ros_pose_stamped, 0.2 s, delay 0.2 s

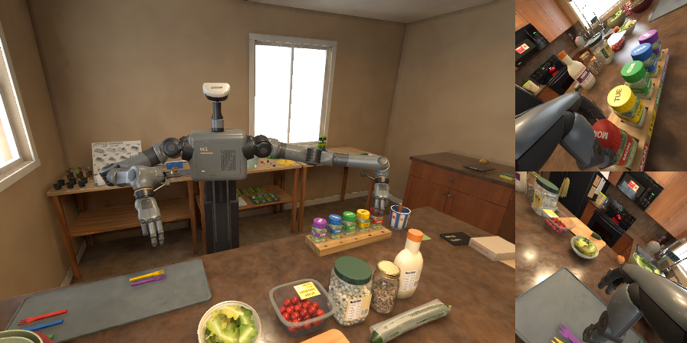R 521 -216 203, 1 1 -100, 94 35 1, 70, tips 17 3 124, 27 90 125, 6 90 125, -13 40 67. L 286 778 128, 1 -1 -100, -93 36 -2, 48, tips 17 -12 124, 26 -76 125, 6 -78 125, -14 -43 56. Base. Camera 1322 38 701, -94 12 -32, 13 99 1
right_pose: {position: {x: 0.5210, y: -0.2162, z: 0.2034}, orientation: {x: 0.569, y: 0.822, z: 0.006, w: 0.000}}
right_gripper: {position: 0.0700}
right_thumb: {thumb_x: 0.0172, thumb_y: 0.0034, thumb_z: 0.1237}
right_index: {index_x: 0.0275, index_y: 0.0895, index_z: 0.1246}
right_middle: {middle_x: 0.0056, middle_y: 0.0903, middle_z: 0.1246}
right_ring: {ring_x: -0.0131, ring_y: 0.0403, ring_z: 0.0665}
left_pose: {position: {x: 0.2856, y: 0.7781, z: 0.1279}, orientation: {x: -0.567, y: 0.824, z: -0.008, w: 0.003}}
left_gripper: {position: 0.0485}
left_thumb: {thumb_x: 0.0173, thumb_y: -0.0118, thumb_z: 0.1235}
left_index: {index_x: 0.0262, index_y: -0.0761, index_z: 0.1248}
left_middle: {middle_x: 0.0056, middle_y: -0.0775, middle_z: 0.1247}
left_ring: {ring_x: -0.0135, ring_y: -0.0426, ring_z: 0.0563}
base: {forward: 0.0000, left: 0.0000, turn_left: 0.000}

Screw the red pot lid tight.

right_pose: {position: {x: 0.5206, y: -0.2163, z: 0.2037}, orientation: {x: 0.569, y: 0.822, z: 0.006, w: 0.000}}
right_gripper: {position: 0.0703}
right_thumb: {thumb_x: 0.0173, thumb_y: 0.0035, thumb_z: 0.1237}
right_index: {index_x: 0.0276, index_y: 0.0894, index_z: 0.1246}
right_middle: {middle_x: 0.0056, middle_y: 0.0905, middle_z: 0.1246}
right_ring: {ring_x: -0.0132, ring_y: 0.0403, ring_z: 0.0666}
left_pose: {position: {x: 0.2856, y: 0.7773, z: 0.1277}, orientation: {x: -0.562, y: 0.827, z: -0.011, w: 0.001}}
left_gripper: {position: 0.0335}
left_thumb: {thumb_x: 0.0176, thumb_y: -0.0340, thumb_z: 0.1205}
left_index: {index_x: 0.0253, index_y: -0.0648, index_z: 0.1232}
left_middle: {middle_x: 0.0056, middle_y: -0.0665, middle_z: 0.1221}
left_ring: {ring_x: -0.0135, ring_y: -0.0429, ring_z: 0.0564}
base: {forward: 0.0001, left: 0.0000, turn_left: 0.000}
